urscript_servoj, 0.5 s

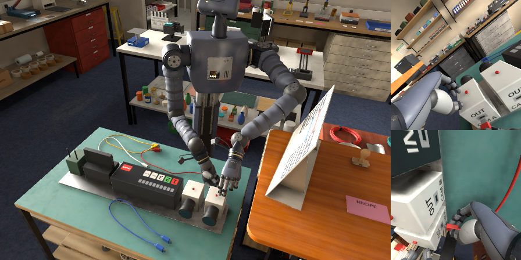R joints -2 -2 -11 100 16 -53 160, 552 -75 50, 88 47 -7, -9 1 -100, 6, tips 14 36 124, 25 56 126, 6 58 126, -10 43 56, -22 42 51. L joints 83 10 -118 81 14 -39 99, 626 -79 121, 31 -17 -94, -83 43 -35, 15, tips 15 -32 125, 23 -62 126, 6 -62 125, -9 -40 66, -21 -39 60. Torso joints 790. Base. Camera 1315 -340 979, -78 15 -60, 16 99 4
servoj([-0.0278, -0.0271, -0.1949, 1.7463, 0.2877, -0.9258, 2.7891]) # right
rq_move(238) # right
set_thumb([0.014, 0.036, 0.124]) # right
set_index([0.025, 0.056, 0.126]) # right
set_middle([0.006, 0.058, 0.126]) # right
set_ring([-0.010, 0.043, 0.056]) # right
set_little([-0.022, 0.042, 0.051]) # right
servoj([1.4486, 0.1732, -2.0593, 1.4187, 0.2367, -0.6836, 1.7258]) # left
rq_move(214) # left
set_thumb([0.015, -0.032, 0.125]) # left
set_index([0.023, -0.062, 0.126]) # left
set_middle([0.006, -0.062, 0.125]) # left
set_ring([-0.009, -0.040, 0.066]) # left
set_little([-0.021, -0.039, 0.060]) # left
set_torso([0.790])
set_base([0.000, 0.000, 0.0000])

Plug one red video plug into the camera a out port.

servoj([-0.0171, -0.0287, -0.1934, 1.7298, 0.2904, -0.9225, 2.7868]) # right
rq_move(255) # right
set_thumb([0.017, 0.061, 0.114]) # right
set_index([0.021, 0.043, 0.121]) # right
set_middle([0.006, 0.047, 0.120]) # right
set_little([-0.021, 0.041, 0.051]) # right
servoj([1.4272, 0.1691, -2.0642, 1.3990, 0.2201, -0.6753, 1.7309]) # left
rq_move(165) # left
set_thumb([0.014, -0.013, 0.126]) # left
set_base([0.000, 0.000, -0.0003])
